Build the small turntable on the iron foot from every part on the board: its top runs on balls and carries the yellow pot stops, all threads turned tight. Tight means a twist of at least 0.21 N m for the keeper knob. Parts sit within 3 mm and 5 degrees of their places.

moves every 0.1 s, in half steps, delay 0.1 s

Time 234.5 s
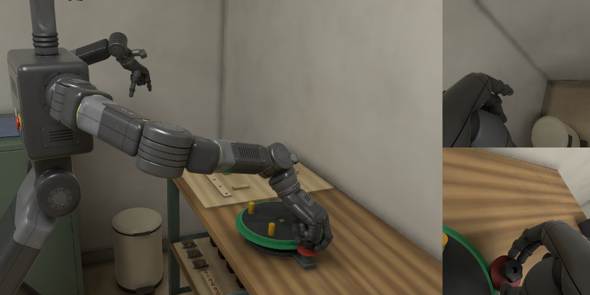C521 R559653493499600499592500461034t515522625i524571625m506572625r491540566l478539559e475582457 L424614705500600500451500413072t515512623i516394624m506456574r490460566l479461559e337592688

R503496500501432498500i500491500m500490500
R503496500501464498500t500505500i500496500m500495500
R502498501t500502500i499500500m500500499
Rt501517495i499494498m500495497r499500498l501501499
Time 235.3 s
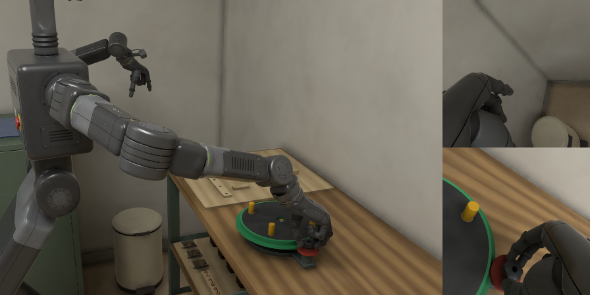C521 R559653492500600500599500510021t515529624i524565625m506565625r490540564l479540557e470580452 L424614705500600500451500413072t515512623i516394624m506456574r490460566l479461559e337592688

R502498501502554501500r500500497l500500498
R502498501500580500500r500500497l500500498
R503498503498600499500i497483494r500500497l500500498
R503498503499614502500t504531487m499486494l500501498
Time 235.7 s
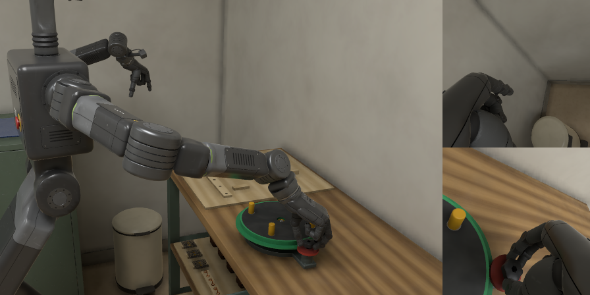C521 R559653492500600500598500480020t514529624i524565625m506564625r490540560l479540554e472581454 L424614705500600500451500413072t515512623i516394624m506456574r490460566l479461559e337592688

R503498503499622502500t504529489i498485495m499487495r500501498
R503498500499624502500t504528489m499488495l500501499
R503498500498622499500i498486495l500501499e563520596
R503498500500620500500t504527490m500489495r499501499
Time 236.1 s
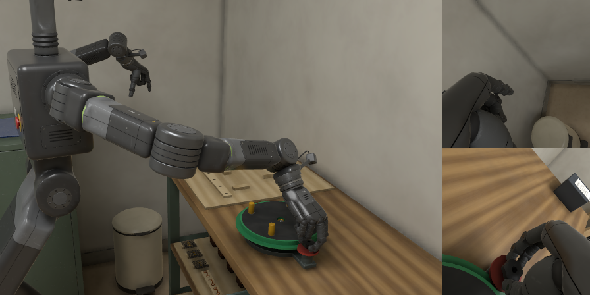C521 R559653493500600500554501416020t514529624i524564625m506564625r491540558l479541552e484586467 L424614705500600500451500413072t515512623i516394624m506456574r490460566l479461559e337592688

R501498498499614502500t504526491i498487496l500501499
R500498500499604502500t505527490r499501499
R500498500499592502500t503517495i499492498m500493498r500501500
R500498500500578500500t500503500i499499500m500498500r501500500
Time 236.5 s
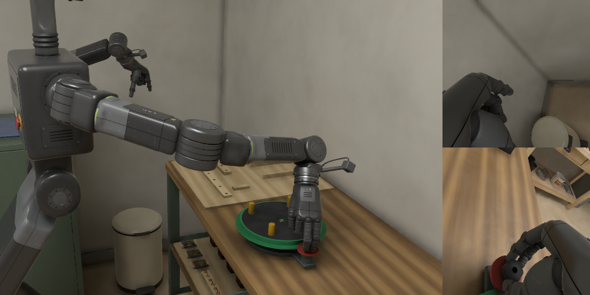C521 R559653493500600500480500402021t514528624i524564625m506564625r490541557l478542551e493589487 L424614706500600500451500413072t515512623i516394624m506456574r490460566l479461559e337592688

R498498499500558500500t500499500i500501500m499500500l500499501
R497498500500532500500t500499500i500501500m500501500
R497498500500504500500t501499499i500502499m500502499
R500498500500472500500t501498500i500502500
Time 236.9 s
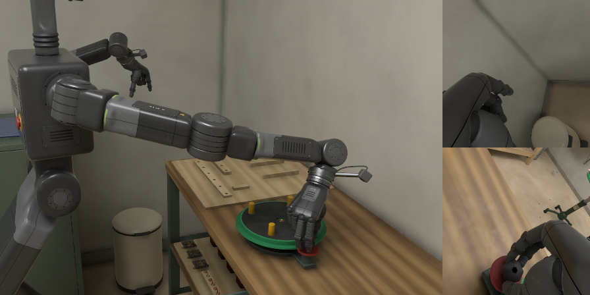C521 R559653493500600500442500418025t513526625i524566626m505566626r491541557l478541552e497591504 L424614706500600500451500413072t515512623i516394624m506456574r490460566l479461559e337592688

R500498497500450500500t501494500i499506500m500505500r499499502l501500502
R497498497500442500500t501496500i499506500m500506500r499499504l501499504
R497498497500434500500i500503500m501504500l500499503e480482421
R498498499500414500500t501500500m501500500r500500506l501498503
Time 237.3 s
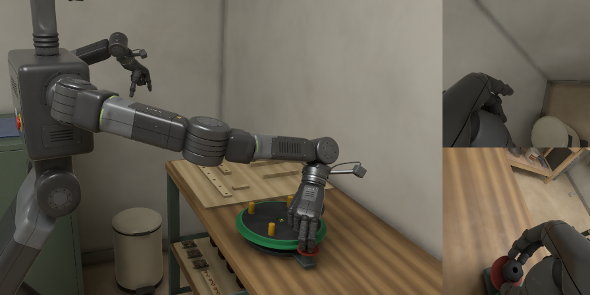C521 R559653493500600500466500406034t514522624i523572625m505571625r490540559l479540554e495590492 L424614706500600500451500413072t515512623i516394624m506456574r490460566l479461559e337592688

R498498499500392500500l501498503
R497498500503382500500i500499500r500500504
R497498500503380500500r500500502l500500502
R497498500500380500500
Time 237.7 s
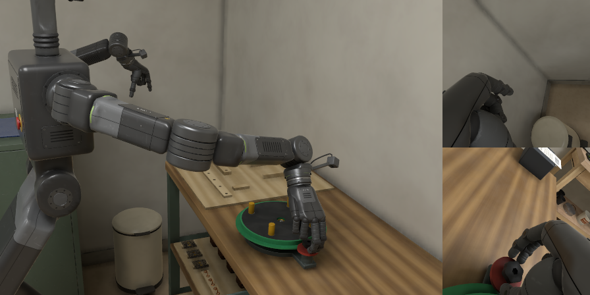C521 R559653492500600500534500406035t515522624i524572625m506571625r490540565l479538558e487585473 L424614706500600500451500413072t515512623i516394624m506456574r490460566l479461559e337592689

R499498502500382500500
R499498502501384498500l500501501
R500498500503390500500t500503500i500497500m500497500
R500498500501408498500t500509500i500491500m500491500
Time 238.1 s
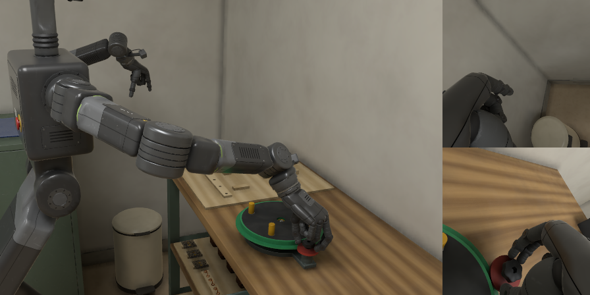C521 R559653493499600499592500461034t515522624i524571625m506571625r490540566l479539559e475582457 L424614705500600500451500413072t515512623i516394624m506456574r490460566l479461559e337592689

R503496500501434498500t500504500i500498500m500498500
R503496503501464498500t501514496i499494498m500494497r500500498l501500498
R502498504503494500500t502524491i498488496m499490495r500500497
R502498501502534501500t503531487i498485495m499486494l501500497
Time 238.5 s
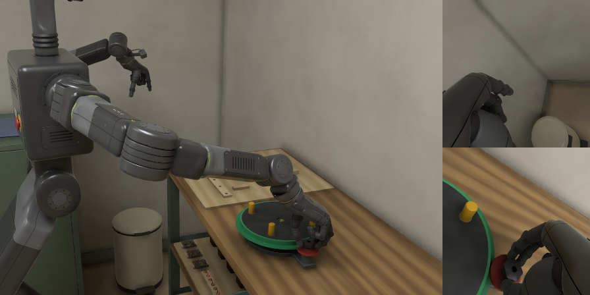C521 R559653492500600499600500510024t515528624i524567625m506567625r490540565l479539559e470580452 L424614705500600500451500413072t515512623i516394624m506456574r490460566l479461559e337592689

R502496501500566500500r500500497
R503496500498590499500t503531487i498485495m500484494r500500497l501500498
R503496500498604499500r500500497l500500498
R503496500500616500500r500500497l500500498
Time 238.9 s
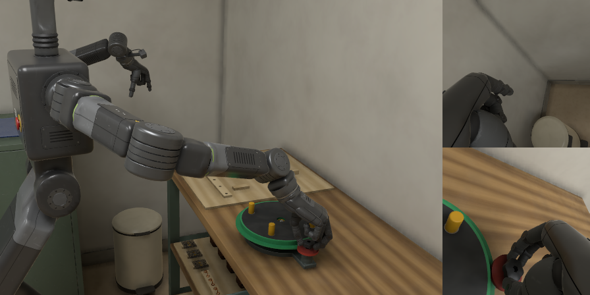C521 R559653493500600500596500473020t515530623i524565625m506566624r490540562l479539556e473582455 L424614705500600500451500413072t515512623i516394624m506456574r490460566l479461559e337592689

R503496500500620500500l500500498
R501496498499622502500r500501497l500501498e566518593
R501496498499622502500
R501496498499618502500
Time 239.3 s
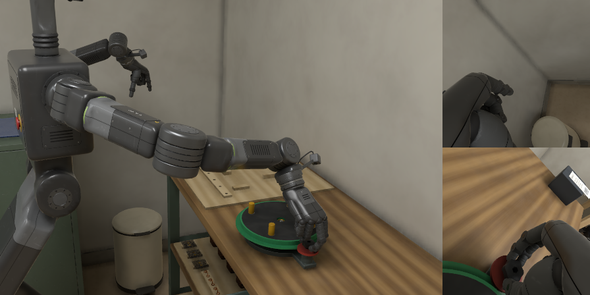C521 R559653493500600501547501412020t514529624i524564624m507565624r490540559l479540553e485586469 L424614705500600500451500413072t515512623i516394624m506456574r490460566l479461559e337592688

R498496499499608502500i498487496r499501499l500501498
R498496499499598502500t505529489i498488496m499486494l500501499
R498496499500586500500t502514496i499495499m499493498r500501500
R498496499500572500500t500499500i500500499m500499500r501499501l500499501
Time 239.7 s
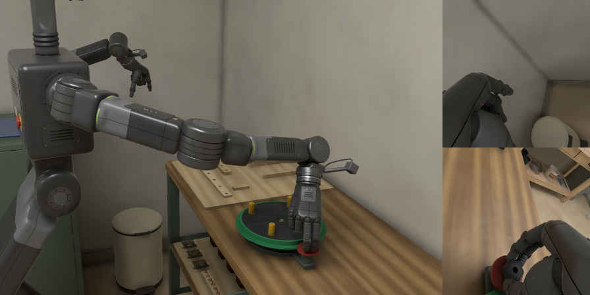C521 R559653493500600500473500404020t513530624i524564625m507566625r490541557l478541551e494590489 L424614706500600500451500413072t515512623i516394624m506456574r490460566l479461559e337592688

R497498500500548500500t500499500i500501500m500501500
R497498500t500499500i500502500m500501500
R498498499500488500500t500499500i500502500m500502500
R498498499500462500500t500497500i500503500m500503500
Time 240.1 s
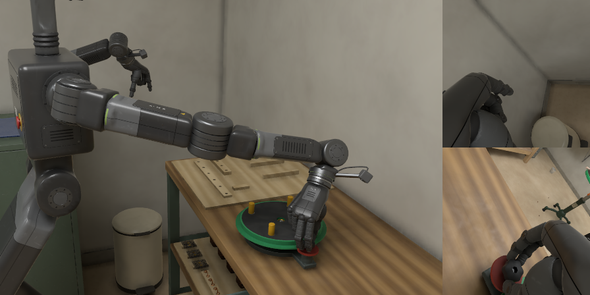C521 R559653493500600500441500419025t513527624i524566625m507568625r491540558l478540552e498590505 L424614706500600500451500413072t515512623i516394624m506456574r490460566l479461559e337591688

R497498497500446500500t501495500i499505500m500504499r500499502l501500502
R497498497500440500500m500503500r499501505l501498503
R497498497500426500500t502498500i500501500m499501500r499501505l501499505e475480414
R498498499500404500500r500500503
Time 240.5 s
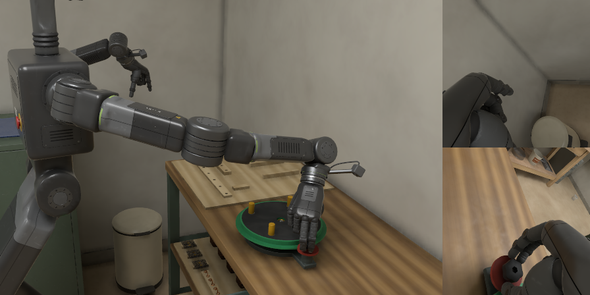C521 R559653493500600500470500405034t514523624i523571625m507572625r491540560l479539554e495590491 L424614705500600500451500413072t515512623i516394624m506456574r490460566l479461559e337591688

R498498499500388500500i500499500r500499503l500500503
R497498500501380498500r500500502
R497498500503380500500r500500502l500500502
R497498500502380501500
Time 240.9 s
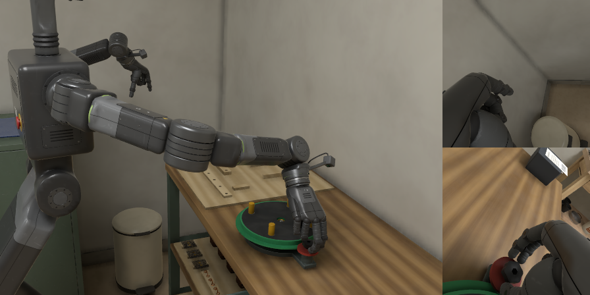C521 R559653492500600499541499409034t515523624i524571625m506572625r490540564l479539558e486585471 L424614706500600500451500413072t515512623i516394624m506456574r490460566l479461559e337592688

R499498502500382500500r500500501
R500498503501384498500
R502498501501396498500t500504500i500496500m500495500
R501496498501418498500t500510500i500491500m500490500
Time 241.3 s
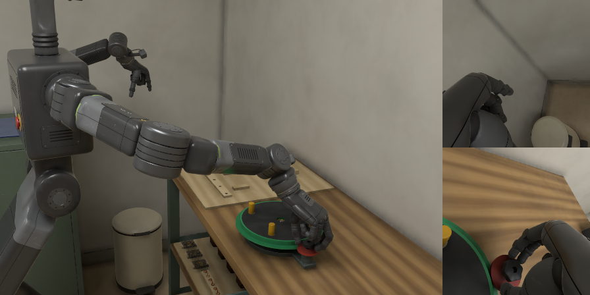C521 R559653493499600499595501469034t515523624i524571625m506572625r490540566l479539560e474581456 L424614705500600500451500413072t515512623i516394624m506456574r490460566l479461559e337592688

R503496500501446498500t501507499i500498500m500497499l500500499
R503496500503474500500t502517495i499493498m500494497r500500497l500500498
R502498501t503527489i498487495m500489494l501500497
Rt503530488i498485495m500487495r500500497
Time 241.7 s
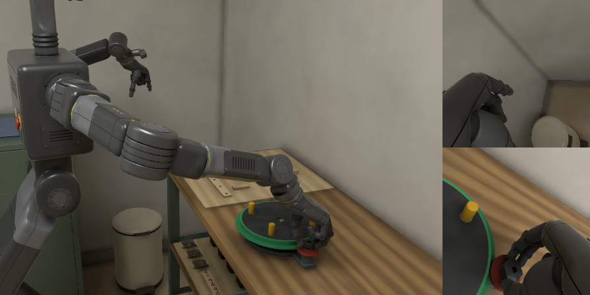C521 R559653492500600499600500510023t516529624i524567625m506566624r490540565l479539559e470580452 L424614705500600500451500413072t515512623i516394624m506456574r490460566l479461559e337592688

Rt502530488i498483495m499486495r500500497l501501497
R503496503500506500500
R500498503500534500500t502530487r500500497l500500498
R502498501500564500500t503531487r500500497l500500498
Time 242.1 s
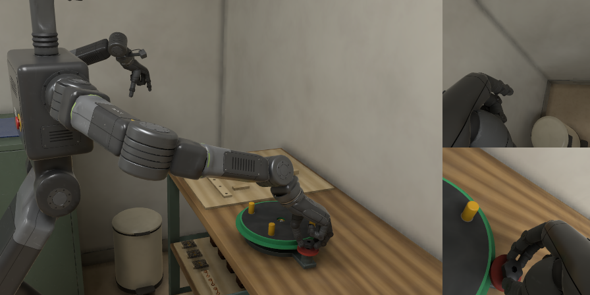C521 R559653492500600500600500509020t515530624i524565625m505564624r490540561l479540555e470580452 L424614705500600500451500413072t515512623i516394624m506456574r490460566l479461559e337592688

R502498501498586499500
R503498500498602499500i497485495r500501498l500501498
R503498500500614500500
R501498498499620502500
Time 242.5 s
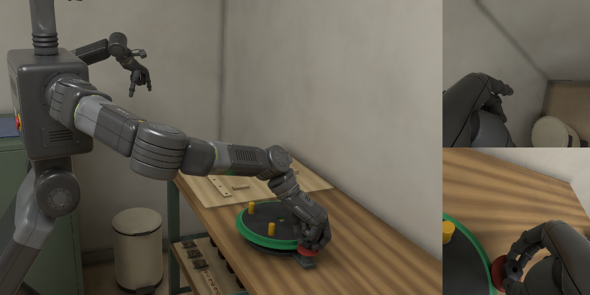C521 R559653493500600500590500457020t514530624i524565625m505564624r491540558l479540553e476582457 L424614705500600500451500413072t515512623i516394624m506456574r490460566l479461559e337592688

R501498498499622502500m501488495r499501498l500501499e565518590
R501498498499622502500
R501496498499620502500
R498498499499608502500t506531487r500502499l500501499
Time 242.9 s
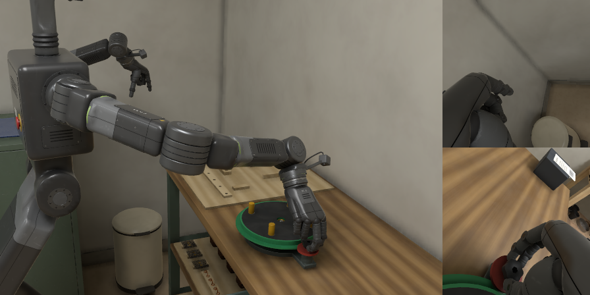C521 R559653493500600501529500404020t513530624i523565625m506565624r490542556l478541552e488586474 L424614706500600500451500413072t515512623i516394624m506456574r490460566l479461559e337592688

R498498499499598502500t507530488i498486495r500501500
R498498499499586502500t503515496i499493498m500494498
R498498499500574500500t500499500i499500500m500499500r500499500l500499501
R498498499500550500500t500499500i500501500m500501500r500499500
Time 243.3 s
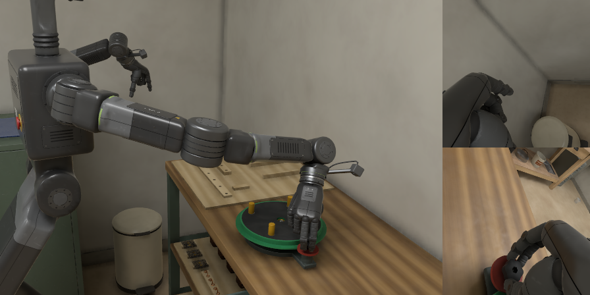C521 R559653493500600500461500408021t512530624i524565625m506565625r490543556l478542551e496590494 L424614706500600500451500413072t515512623i516394624m506456574r490460566l479461559e337592688

R497498500t500499500i500502500m500501500
R498498499500492500500t501499500i500502500m500502500
R498498499500464500500t501497500i500503500m500503500
R498498496500448500500t502495500i500505500m500505500r500499502l501499502
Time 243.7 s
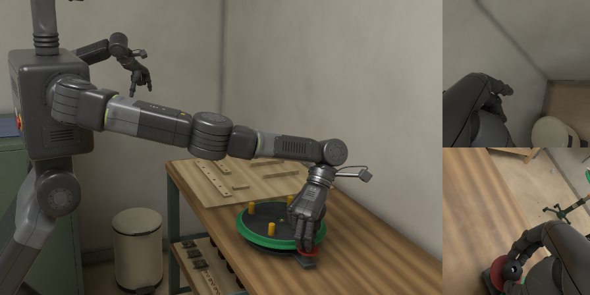C521 R559653493500600500444500417025t512527624i524568625m506568625r490542556l478541552e497590503 L424614706500600500451500413072t515512623i516394624m506456574r490460566l479461559e337592688

R497498497500442500500i500503500r500499506l501498503
R498498499500428500500t502497500i500501500m500501500r500499505l501499505
R499498502500406500500
R498498499502388501500r500500502l501499503
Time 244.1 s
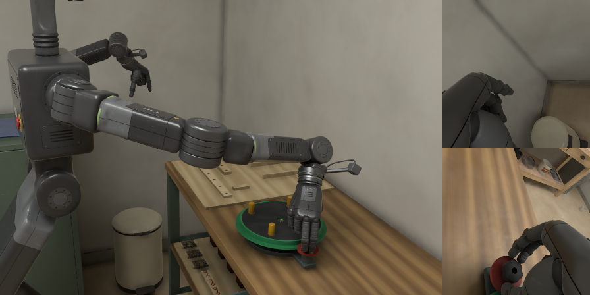C521 R559653493500600499482499402034t514523624i524572625m506572625r490540561l478539555e494589487 L424614705500600500451500413072t515512623i516394624m506456574r490460566l479461559e337592688

R497498500502382501500r500500502l501499502
R497498500501380498500r500500502l500500502
R497498500501382498500r500500502
R497498500500382500500r500500502l500500501
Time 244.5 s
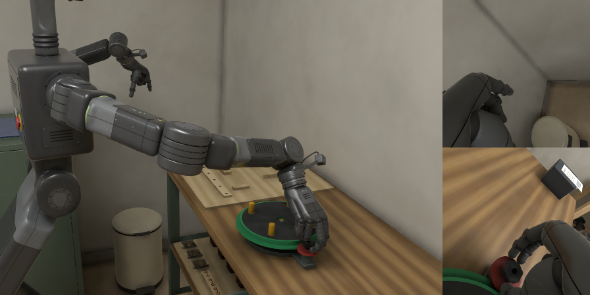C521 R559653493500600499558500418034t514522624i524571625m506571625r490540564l479539558e484585467 L424614705500600500451500413072t515512623i516394624m506456574r490460566l479461559e337592688

R499498502502382501500r500500502
R502498501503394500500t501504500i500496500m500496500
R503496500501414498500t501509500i500490500m500490500
R503498500501442498500t501503500i500499500m500499500
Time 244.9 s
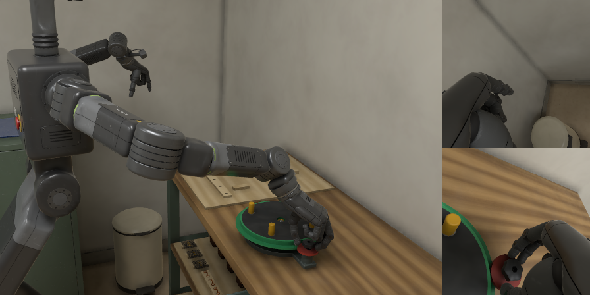C521 R559653493499600499599501484033t515523624i524570625m506570625r490540566l479539559e472581454 L424614705500600500451500413072t515512623i516394624m506456574r490460566l479461559e337592688

R503498500501472498500t501512498i499495499m500495498r500500498l500501499
R502498501503506500500t502524492i498490496m499491495r500500497l501500497
R500498500500548500500t503532487i498485495m499486494l501500497
R502498501500576500500r500500497l501501497
